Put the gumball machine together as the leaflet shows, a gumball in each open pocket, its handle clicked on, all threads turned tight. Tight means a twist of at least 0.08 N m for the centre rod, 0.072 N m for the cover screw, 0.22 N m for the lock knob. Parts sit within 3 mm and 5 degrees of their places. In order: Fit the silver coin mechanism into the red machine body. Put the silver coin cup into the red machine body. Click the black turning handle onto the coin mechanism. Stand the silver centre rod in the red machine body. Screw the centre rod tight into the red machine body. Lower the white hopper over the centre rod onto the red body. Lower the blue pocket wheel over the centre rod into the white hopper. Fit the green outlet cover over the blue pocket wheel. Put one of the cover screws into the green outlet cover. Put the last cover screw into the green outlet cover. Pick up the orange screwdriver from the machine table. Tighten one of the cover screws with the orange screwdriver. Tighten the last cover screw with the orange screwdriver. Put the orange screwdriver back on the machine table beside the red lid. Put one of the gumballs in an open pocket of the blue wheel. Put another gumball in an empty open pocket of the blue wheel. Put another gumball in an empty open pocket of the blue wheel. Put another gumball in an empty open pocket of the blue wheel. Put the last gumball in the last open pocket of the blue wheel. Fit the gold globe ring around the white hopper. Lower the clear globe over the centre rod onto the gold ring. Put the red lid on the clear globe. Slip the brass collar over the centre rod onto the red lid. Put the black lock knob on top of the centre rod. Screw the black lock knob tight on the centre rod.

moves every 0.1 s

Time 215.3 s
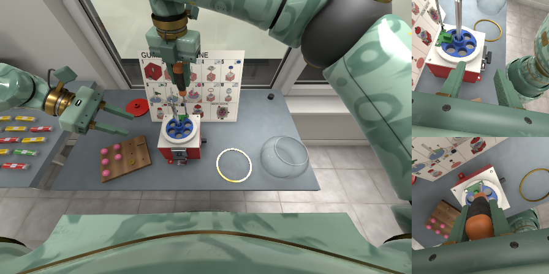C560 R485564335500600501594501465029e552519307 L448576307580560500499501400046e366531247 E500560

R500502499499559500500
R500502499499559501500
R501502499499559501500
R500502499499559501500
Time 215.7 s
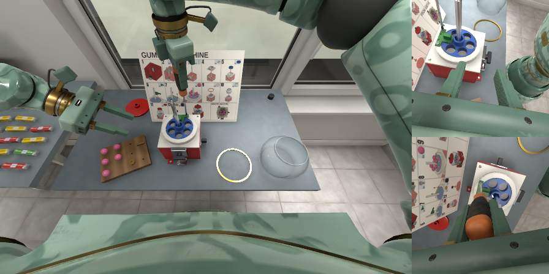C560 R486564334500600501537501407029e552511305 L448576307580560500499501400046e366531247 E500560

R500502498499559500500
R500503498499559500500
R500503498499558500500
R500503498499559500500
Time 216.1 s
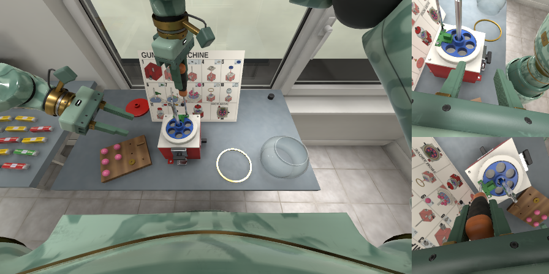C560 R486564334500600501455500411029e551504303 L448576307580560500499501400046e366531247 E500560

R500503498499559500500
R500503498499558500500e499494497
R500503498499558500500e499500500
R500503499499558500500e498502501
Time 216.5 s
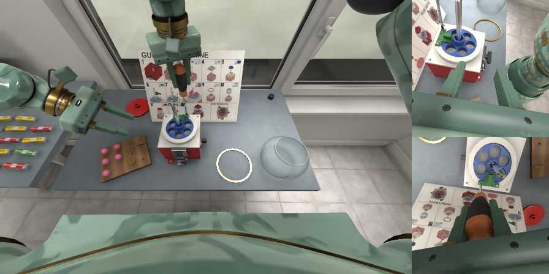C560 R486564334500600501407500463029e550500301 L448576307580560500499501400046e366531247 E500560

R499503499499559500500e500502500
R499503498499555500500e500503501
R500503499500535500500
hold
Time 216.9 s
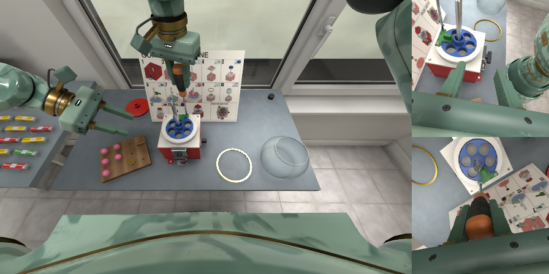C560 R485564334500600501406499534029e550500301 L448576307580560500499501400046e366531247 E500560

R500503499499503500500
hold
hold
R500499499500493500500
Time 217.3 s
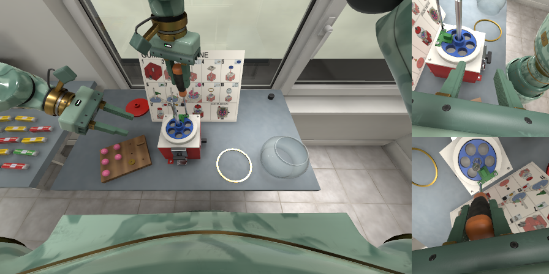C560 R485564334500600501406499535029e550500301 L448576307580560500499501400046e366531246 E500560

R501496499500483500500
R501495499500466500500
R501496500500452500500
R501498500500443500500
